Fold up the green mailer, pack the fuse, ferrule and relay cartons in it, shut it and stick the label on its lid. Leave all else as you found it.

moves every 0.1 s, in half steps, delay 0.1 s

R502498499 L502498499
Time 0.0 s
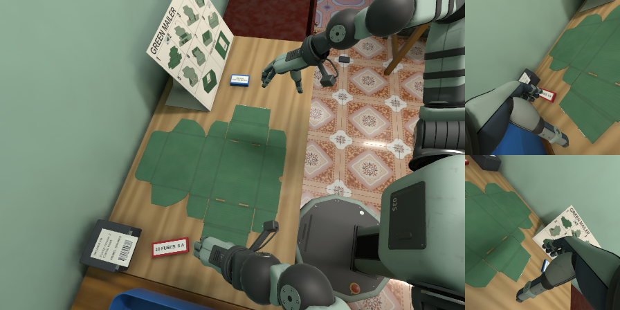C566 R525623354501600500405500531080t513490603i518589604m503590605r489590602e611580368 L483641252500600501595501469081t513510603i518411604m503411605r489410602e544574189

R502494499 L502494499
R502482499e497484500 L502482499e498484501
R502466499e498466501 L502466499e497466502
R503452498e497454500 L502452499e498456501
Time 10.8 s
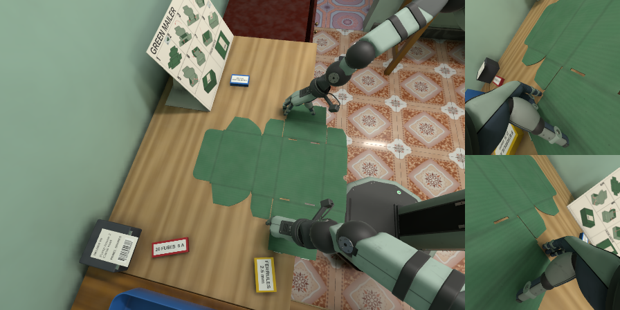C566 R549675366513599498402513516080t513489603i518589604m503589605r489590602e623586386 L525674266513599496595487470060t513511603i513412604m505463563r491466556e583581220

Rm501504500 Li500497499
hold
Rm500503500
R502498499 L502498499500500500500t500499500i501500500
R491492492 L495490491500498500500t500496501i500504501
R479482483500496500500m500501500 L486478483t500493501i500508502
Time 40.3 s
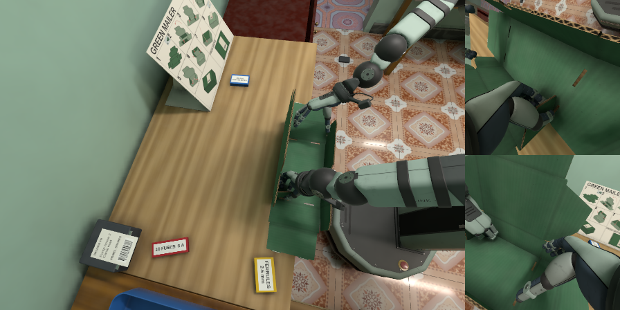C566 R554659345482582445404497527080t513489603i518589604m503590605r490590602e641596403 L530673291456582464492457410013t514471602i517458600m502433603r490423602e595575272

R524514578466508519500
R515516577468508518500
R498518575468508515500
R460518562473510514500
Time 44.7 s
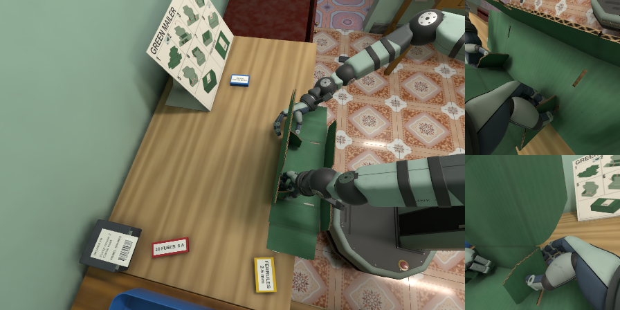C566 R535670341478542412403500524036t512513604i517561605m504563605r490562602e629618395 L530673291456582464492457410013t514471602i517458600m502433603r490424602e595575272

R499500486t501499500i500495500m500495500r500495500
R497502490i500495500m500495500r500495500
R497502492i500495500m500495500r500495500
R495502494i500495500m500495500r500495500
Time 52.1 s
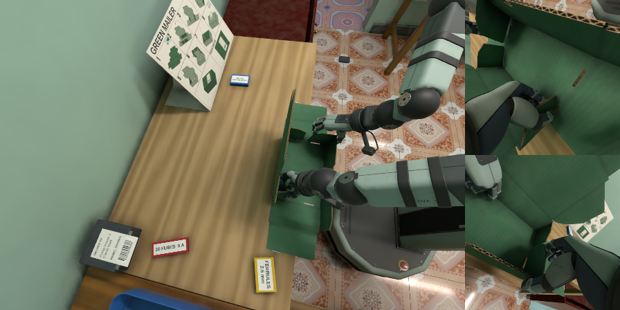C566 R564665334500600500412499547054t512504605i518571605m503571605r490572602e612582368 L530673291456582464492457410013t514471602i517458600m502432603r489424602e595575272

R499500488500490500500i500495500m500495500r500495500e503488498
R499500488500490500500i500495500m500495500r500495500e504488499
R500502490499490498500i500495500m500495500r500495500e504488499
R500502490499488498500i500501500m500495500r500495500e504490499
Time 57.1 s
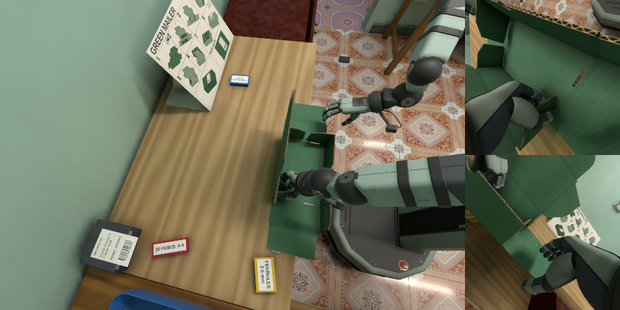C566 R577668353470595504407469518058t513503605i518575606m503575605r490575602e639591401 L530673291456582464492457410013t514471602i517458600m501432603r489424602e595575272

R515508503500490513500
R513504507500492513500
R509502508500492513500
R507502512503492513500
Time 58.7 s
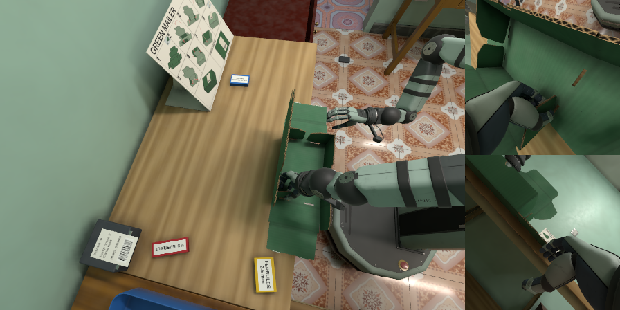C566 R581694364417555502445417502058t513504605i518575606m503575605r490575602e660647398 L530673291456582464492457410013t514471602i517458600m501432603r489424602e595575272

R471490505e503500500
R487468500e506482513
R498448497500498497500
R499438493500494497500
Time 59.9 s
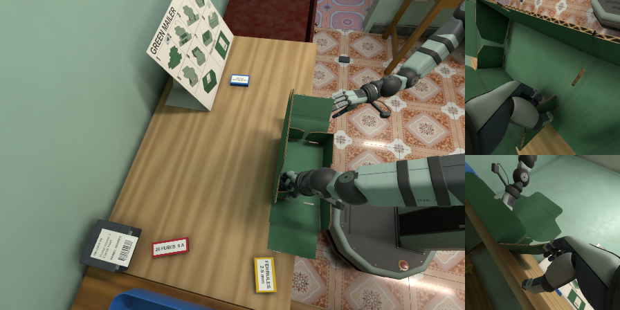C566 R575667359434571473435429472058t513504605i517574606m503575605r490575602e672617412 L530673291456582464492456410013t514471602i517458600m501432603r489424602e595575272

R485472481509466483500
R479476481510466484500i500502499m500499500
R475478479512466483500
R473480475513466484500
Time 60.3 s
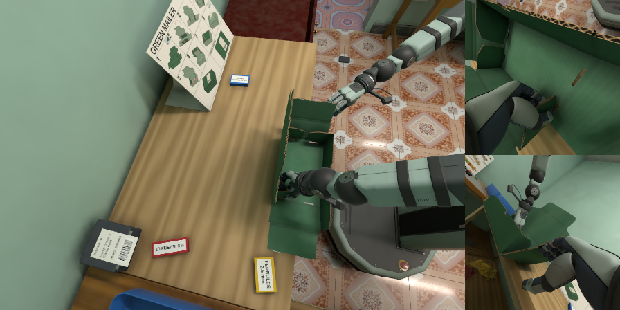C566 R572663355449578465436438454057t513504605i517573605m503575605r490575602e668612412 L530673291456582464492456410013t514471602i517458600m501432603r489424602e595575272

R470480475513468484500i501502500e448490493
R469482476514468486500e443488489
R466482476514468486500i501503500
R463482476516466488500
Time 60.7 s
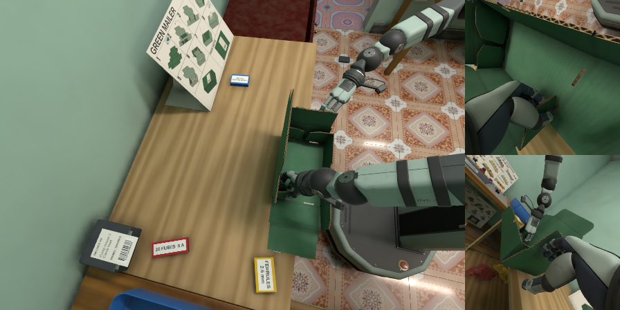C566 R566659350467586462444450434057t513504605i518574605m503575605r490575602e655609410 L530673291456582464492456410013t514471602i517458600m501432603r489424602e595575272

R463484476518468488500
R462484474520470489500i500502500
R462486471520470489500
R461490467523472490500i500505500
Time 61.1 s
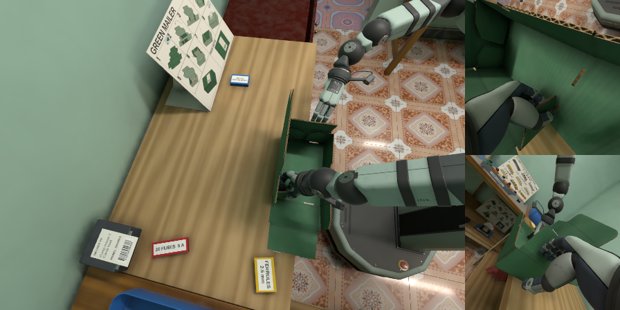C566 R559655346483593468458463417056t513504605i518571605m503575605r490575602e638601402 L530673291456582464492456410013t514471602i517458600m501432603r489424602e595575272

R463500460525474490500i499508500
R466512458528476490500i499509500
R475528461529482492500i499509500
R485544471531490491500i500506500
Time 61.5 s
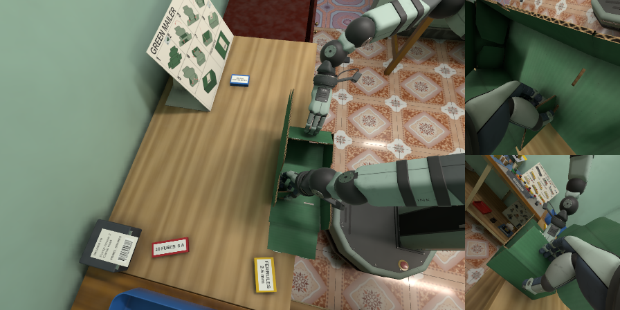C566 R552655339495598483474482405058t513504605i517575605m503575605r490575602e622593388 L530673291456582464492457410013t514471602i517458600m501432603r489424602e595575272

R494552487525496493500
R498552501518498496500i500497500
R499542506512500499500i500495500m500502501
R500522503
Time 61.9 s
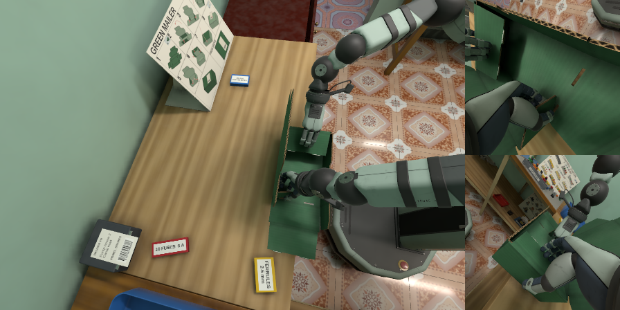C566 R552666337499600499477499403059t513504605i517577605m504575605r490575602e617593382 L530673291456582464492457410013t514471602i517458600m501432603r489424602e595575272

hold
hold
R500506503m500499500
R500514510i500498500
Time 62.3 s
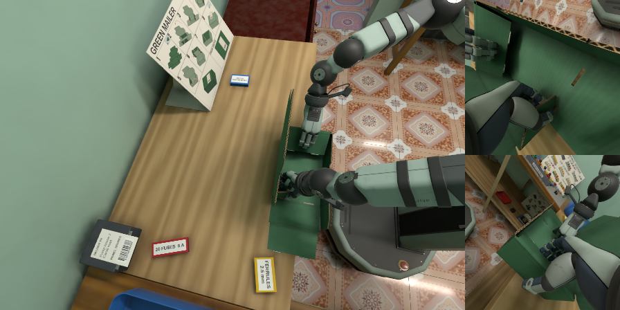C566 R552667338499600500477500403059t513504605i517576605m504576605r490575602e617593382 L530673291456582464492457410013t514471602i517458600m501432603r489424602e595575272

R502524519500498500500m500498500
R501532517i501498500
R499532511502498499500
R499522506m499498500
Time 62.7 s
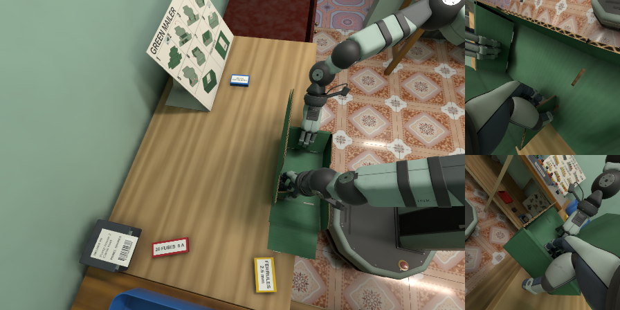C566 R552671340499600500478500403058t513504605i518575605m504575605r490575602e617596382 L530673291456582464492457410013t514471602i517458600m501432603r489424602e595575272

Ri500498500
hold
Rm500498500
hold
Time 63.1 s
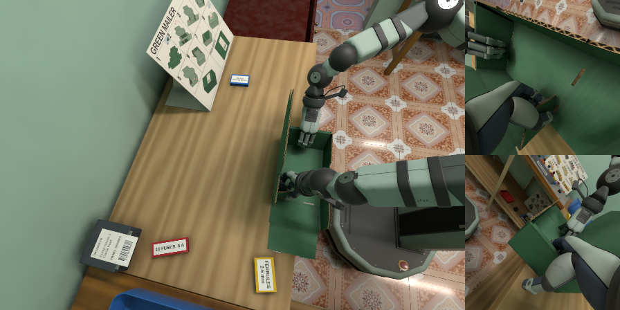C566 R552673341500600500478500402058t513504605i518574605m503575605r490575602e617596382 L530673291456582464492457410013t514471602i517458600m501432603r489424602e595575272

Rt500501500i500501500m501501500r500498500
R499502498t500515500r500484500
Rt500528500r497488502
Rt501530498i500491500m500492500r500495499
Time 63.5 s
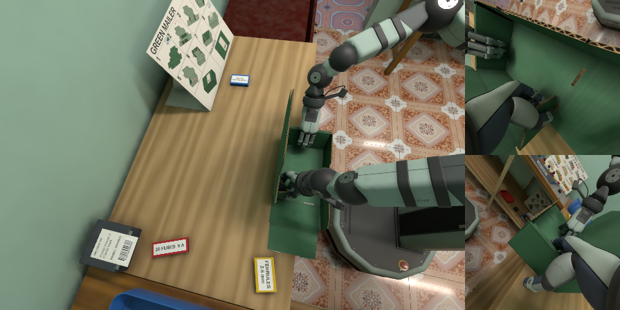C566 R552673341500600500478500402046t512517605i518575605m504575605r489569604e616596382 L530673291456582464492457410013t514471602i517458600m501432603r489424602e595575272

Rt502523497i500487501m499487501r501485499
Ri501485500m499486499r501482496
Rt501509497i501485499m499485498r499482496
Rt502515495i501483498m500483496r498482495
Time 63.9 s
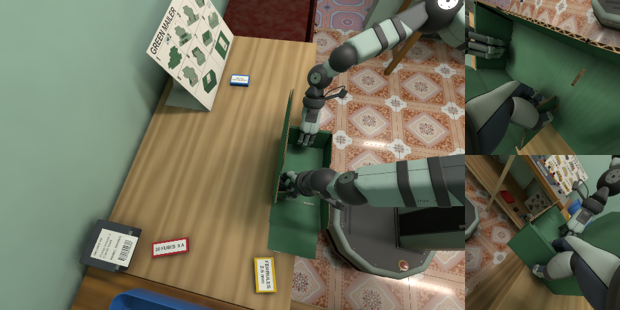C566 R552673340500600500479500402021t513531605i519565606m502565606r488563603e616596382 L530673291456582464492457410013t514471602i517458600m501432603r489423602e595575272

Rt501517493i501482496m501483494r499482495
Ri500482495m501483493r501483494
Ri498483494m501484492
Ri497486495m501487495
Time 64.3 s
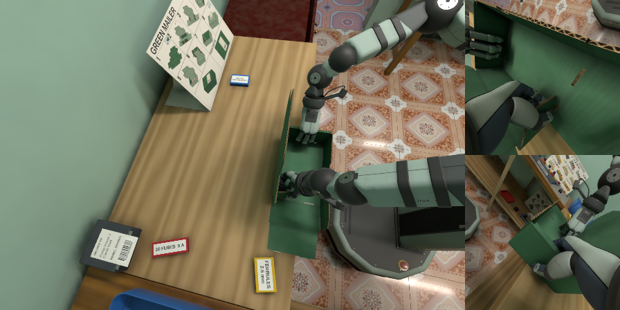C566 R552673341500600500479500402004t513535603i521552604m503552602r485552600e616596382 L530673291456582464492457410013t514471602i517458600m501432603r489424602e595575272

Rt502514494i497487496m501488496
Rt502507498i498494499m501495500r502495498
R499504508t500501499i498504501m501506503r504503502
R500512516t500505498i499502500m501505502
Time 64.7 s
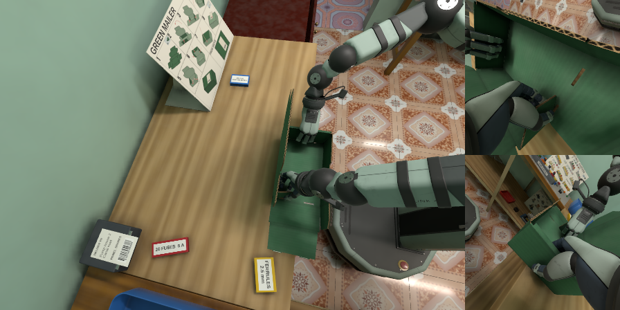C566 R552673341500600500479500402006t513533604i519552605m503552604r486552600e616596382 L530673291456582464492457410013t514471602i517458600m501432603r489423602e595575272

R501520517m500503501
R501522512i499497499m500499500r501500500
R501524512
R501526512
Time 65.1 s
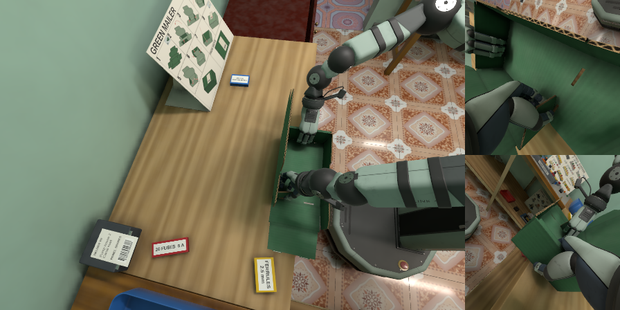C566 R552676342499600500479500402006t513537602i517556605m503557605r489557602e616598382 L530673291456582464492457410013t514471602i517458600m501431603r489423602e595575272

R500524510i500495499
hold
Rr501499500
hold
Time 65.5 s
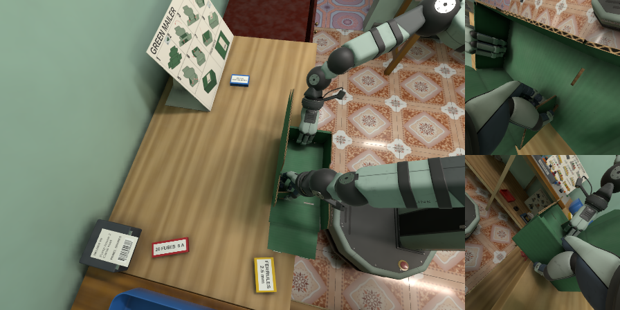C566 R552676342499600500479499402006t513537602i518556605m503557605r490557602e616598382 L530673291455582464492457410014t514470602i517458600m501431603r489423602e595575272

hold
R502514509i500497500m500499500r500499500
R501506504t500501500i500499500
R501500502500502497500t500499500i500500499m500501500r499500500
R499492498i500501500r500501500
R498478494t500498500i500501500m500501500e501494502
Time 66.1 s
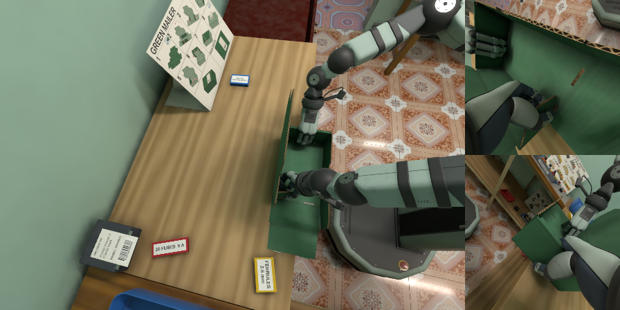C566 R552676342500600500478500402008t513537602i518557605m503558606r489558602e616598382 L530673291456582464492457410013t514471602i517458600m501432603r489423602e595575272

R497466490i500501500m500501500r500501500
R499454488500504500500t500496501i500503500m500504500r500504500
R497442487500510500500t500486501i500507500m500507499r500507500
R497430487500522500500t500481502i500510501m500509500r500510500
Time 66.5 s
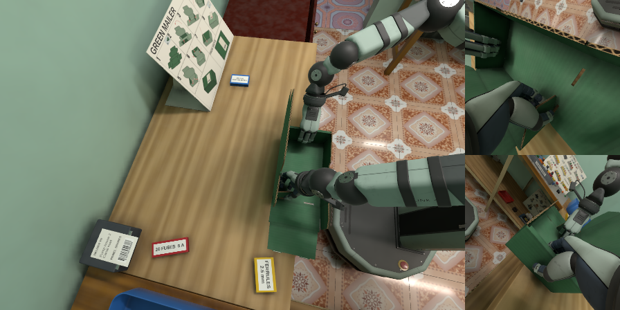C566 R552668340500600500476500403015t513533603i518560605m503561606r489560603e618593383 L530673291456582464492457410013t514471602i517458600m501432603r489424602e595575272

R496428485500532500500t500477500i500512500m500511500r500511500
R494448479500536500500t500483500i500510500m500509500r500509500
R490474472500536500500t500491500i500505500m500505500r500504500
R488492466500536500500i500501500m500501500e497508500
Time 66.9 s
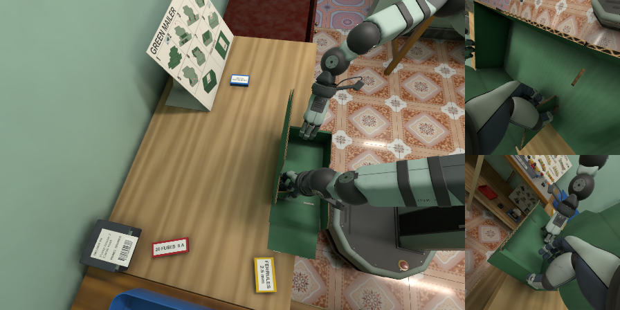C566 R551655337499600500454500411050t513509604i518573605m503572605r489572603e622588386 L530673291456582464492456410013t514471602i517458600m501432603r489424602e595575272

R487498464500536500500i500499500m500498500r500498500
R487500464500536500500i500498500
R486502463500536500500i500498500
R486504463500536500500i500498500
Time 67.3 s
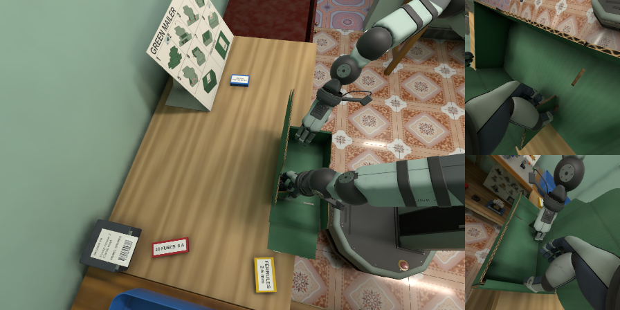C566 R549654329499600500432500427051t513508604i518572606m503571605r489571603e620589384 L530673291456582464492457410013t514471602i517458600m501432603r489424602e595575272

R487508464500536500500
R489526463500536500500
R489546463500536500500
R488560466500532500500e472534468
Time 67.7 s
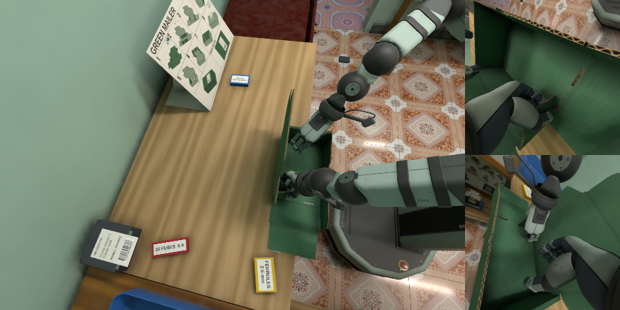C566 R546659321500600500413500451050t513508604i518571606m503571605r489571603e615591379 L530673291456582464492457410013t514471602i517458600m501432603r489424602e595575272

R492562471500526500500e474538470
R495540484500514500500e484528482
R498514494500504500500e498508497
hold
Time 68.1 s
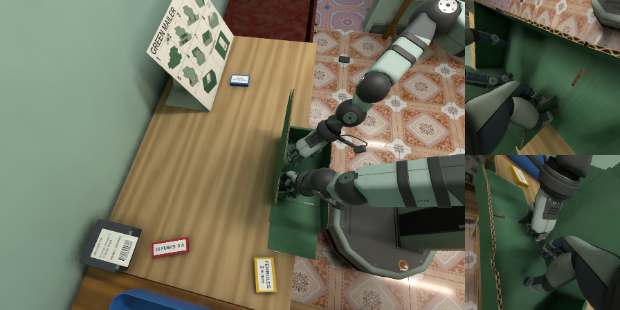C566 R545668317500600500408500462050t513508604i518571606m503571605r489571603e612597375 L530673291456582464492457410013t514471602i517458600m501432603r489424602e595575272

hold
R497520500 L504520492t501489496i500512493m501495501
R497540500 L504516492t500496499i500504498m501498501e496510501
R497546500 L503510495t500500501i500499500m501500500e495506497
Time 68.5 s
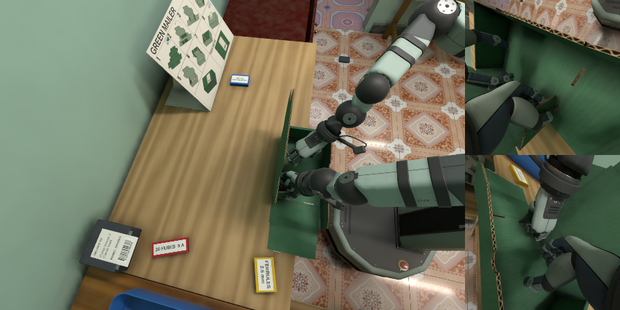C566 R545672317500600500408500462050t513508604i518571606m503571605r489571603e611599375 L530673291456582464492456410013t514471602i517457600m501432602r489424602e595575272

R498538497 L504506492t499501501m500499500e495504497
R500530497 L504502492m500499500e495502497
R503526498 L504498492495498497500t499501501i500499500e495500494
R506528501 L508492494502498493500t499513504i500498498m502517491r501525492e492494481
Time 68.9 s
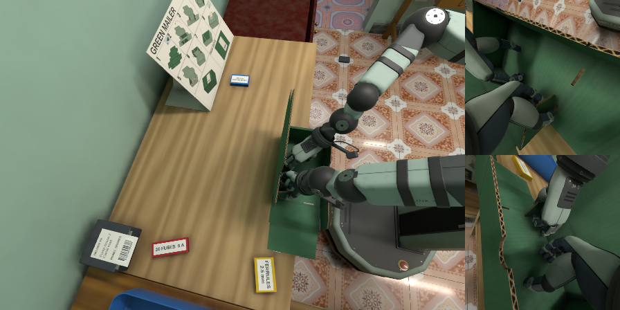C566 R544676317499600500408499462051t512506604i518570605m503570605r489571603e611601374 L530673290457582461492454412017t514473604i517454601m501432602r489424602e594574270

L509484493511496491500t499530502i500491494m503526479r502540475e490484465
Rt501503501 L513480490521494488500t499535498i498485491m503526474r501536467
Rt501504501i500502500 L514478486529494485500t500524497i497481494m502514477r502518468
L519478485532492482500i496480500m501507485r501506479
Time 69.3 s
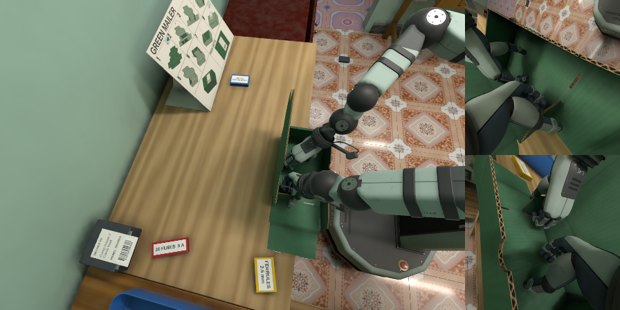C566 R544676317499600500408499462051t512506604i518570605m503570605r489571603e611601374 L533669289464588470492465407039t513503605i516444593m504459579r491464574e592569260

L516472485532492480500t500504499i498480510r501502488
Rt502505501 L514456486531492478500i499486512m500501492
Rm501501501 L512440486528490478500r500500496
R507528502500500500500i500503500 L511438479525486477500t500501500i500498503r500499497
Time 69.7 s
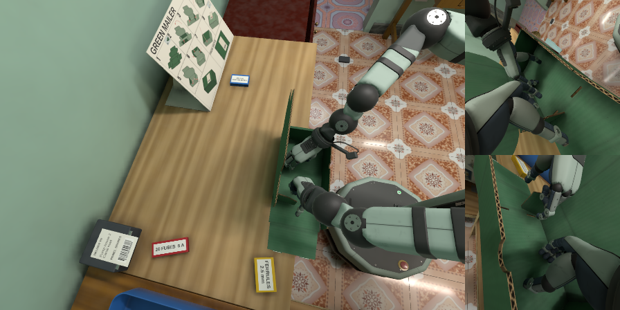C566 R544676317500600500407500462051t512506605i517570605m503570605r489571603e611601374 L537660286481598492496491401056t513510604i513419604m505463564r492467558e590565245

Rt502506500 L512446470521480478500i500499501
Ri500498500m500499500 L510470461513472484500m500501499
Rt501513499i500492500m500497500 L508490453507466489500
Rt502522498i500487499m500495500 L509504447503464490500
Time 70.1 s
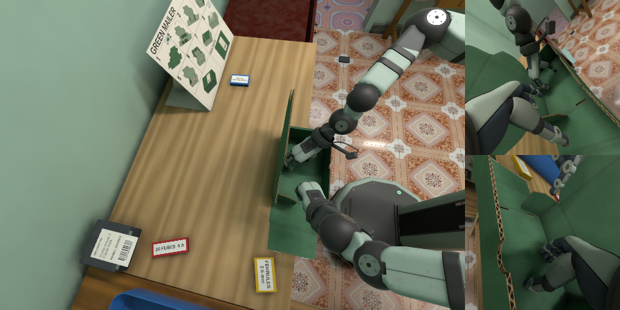C566 R543676317500600500407500462052t512506604i517571605m503570605r489571603e611601374 L540652279493600501511501401057t513510603i513418605m505463563r492466556e592561233

Ri500488499 L511508446499464493500
Rt502519498i500493499m500497499 L509508447499464493500
Rt502514499i500501500m500499500 L506506452499468493500
Rt502510500i500505501m500501501 L502506470499480496500
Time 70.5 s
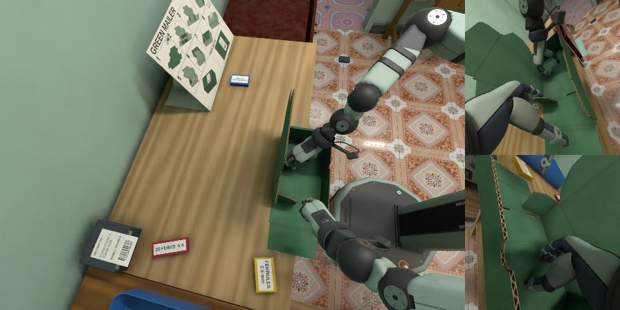C566 R544676317500600500407500462042t511509604i517561604m503567604r489571603e611601374 L542654267499600500540501408057t513510603i513418605m505464562r492466556e596557227

Rt502507500i500506501m500502501 L500504490
Rt502505500i500506501 L499502498
Rt502504500i500507500
Rt502504500m500503500
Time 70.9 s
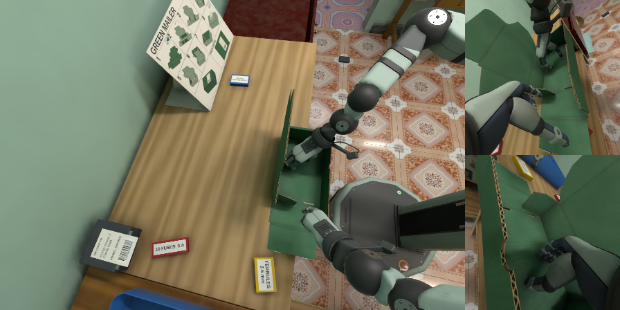C566 R544676317500600500407500462044t511507604i517562605m503566605r489571603e611601374 L542654265500600500543500410057t513510603i513418605m505464562r492466556e596557227

Rt502504501i500507501
Rt502504501m500504501 L496500501t500499500
Rt502504501 L496500501
Rt502503500 Lt500498501
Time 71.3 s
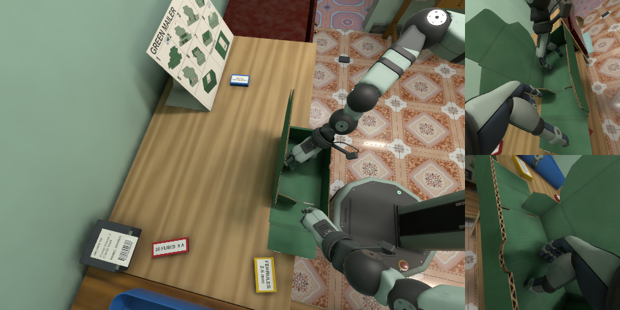C566 R544676316500600500407500462048t511506604i517565605m503569605r489571603e611601374 L542654265500600500543500410056t513509603i513418605m505464562r492466556e596557227

Ri500505500 Lt500498501
Lt500497501
Lt500497501
hold
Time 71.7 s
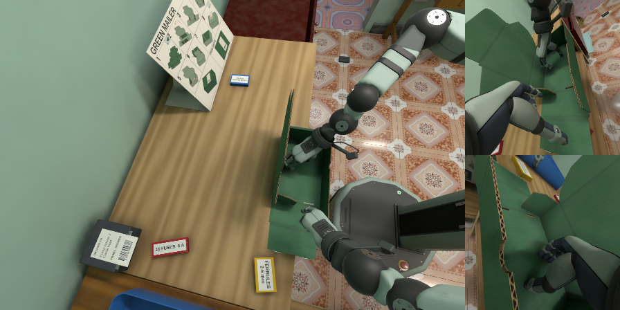C566 R544676316499600500407499462049t511506604i517567605m503568605r489571603e611602374 L542654265500600500543500410053t513507604i513418605m505464562r492466556e596557227

Lt499500500i501498500m500499510r500501504
Lt500502500i503495500m499492527r499499521
Lt500504499i504494499m498468539r498477542
Lt500504499i504495499m499450531r498454541
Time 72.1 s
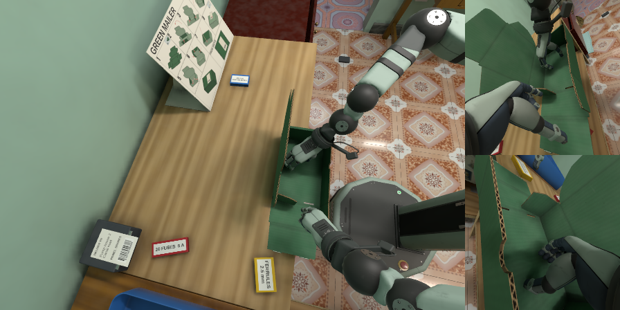C566 R544676316499600500407499462049t511506604i517567605m503568605r489571603e611602374 L542654265500600500543500410066t513508604i516413605m503447598r490458589e596557227

Lm500462516r499447523
Lm500477502r500468506
Lm500489499r500483499
hold
